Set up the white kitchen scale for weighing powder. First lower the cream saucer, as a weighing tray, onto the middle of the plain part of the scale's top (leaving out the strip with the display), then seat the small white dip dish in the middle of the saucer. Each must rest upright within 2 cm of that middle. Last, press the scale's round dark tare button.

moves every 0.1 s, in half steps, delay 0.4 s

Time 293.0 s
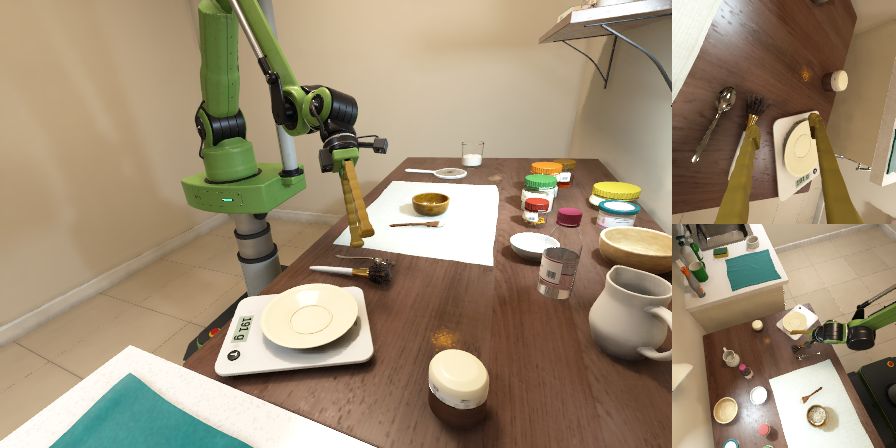C523 R508565380512581442517441421079e442415490

R613504523525498504500
R611502523523498502500
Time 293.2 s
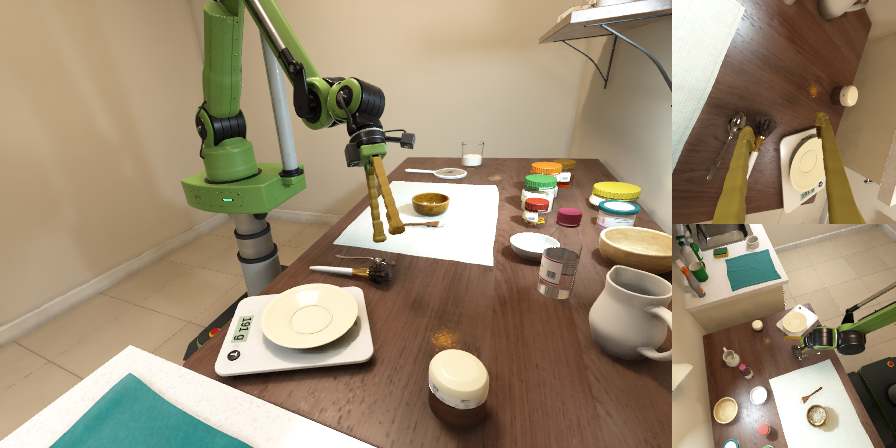C523 R520565382511585449519448417095e447417490

R611504521523500502500
R611502521525500504500
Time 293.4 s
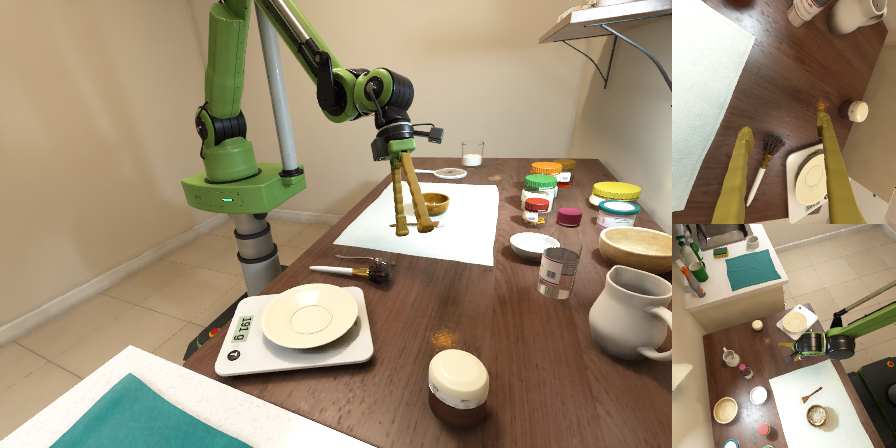C523 R532565384508590457519456412096e452420489

R611502521525500504500
R611502523523500504500
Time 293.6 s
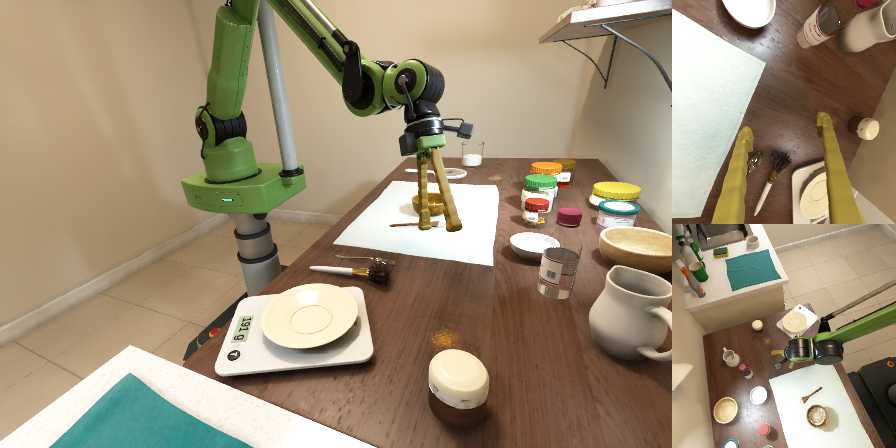C523 R544566386507594465520465409096e458424487

R609502523523500502500
R604506520523498502500
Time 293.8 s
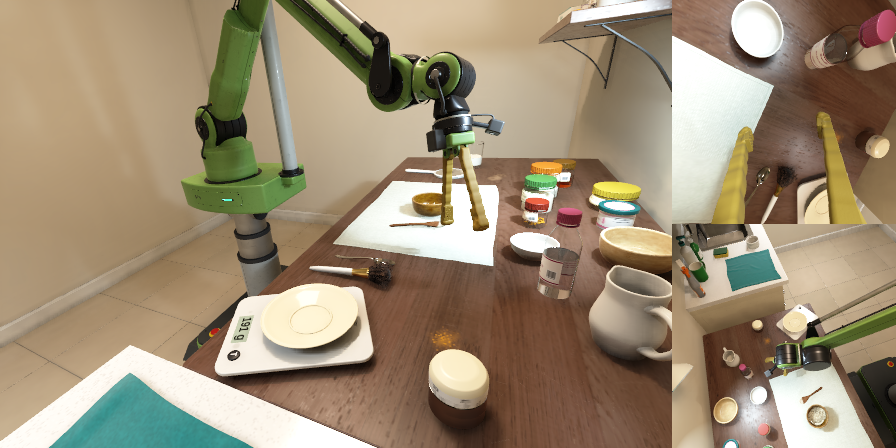C523 R556566388505596473520473406096e464429485

R590512518521498503500
R565524514514500502500
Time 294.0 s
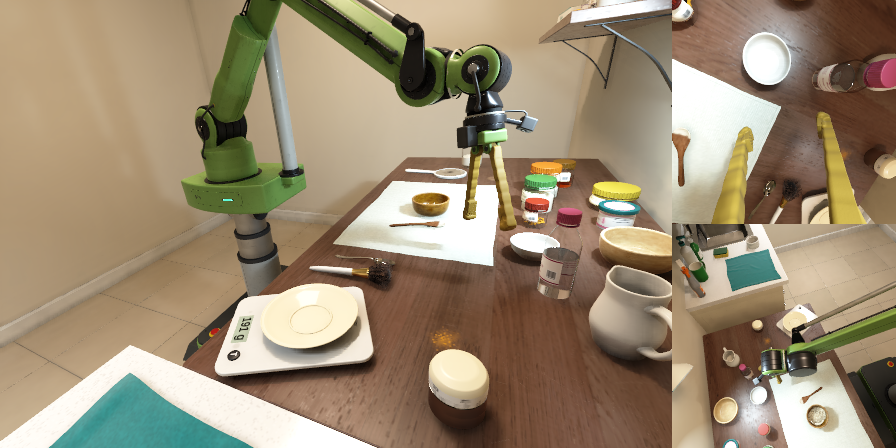C523 R567566390503598482521482404096e471436482

R540530508
R517520503504500497500
